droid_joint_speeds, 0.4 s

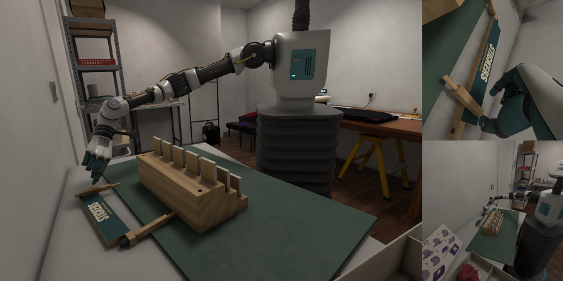R joints -1 72 57 113 -46 -99, 383 -717 73, 32 -38 -87, 78 62 2, 22, tips 15 21 125, 15 73 126, 6 43 75, -10 40 66, -22 39 59. Torso joints 414. Base. Camera 985 -224 387, -95 -15 -29, -14 99 -4

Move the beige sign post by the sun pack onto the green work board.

[0.15, -0.13, -0.14, -0.11, -0.09, -0.11, 0.94, 0.002, 0.028, -0.007, 0.003, -0.030, -0.007, 0.000, -0.001, -0.006, 0.000, 0.000, -0.005, 0.000, 0.000, 0.000, 0.000, 0.000, 0.000, 0.000]
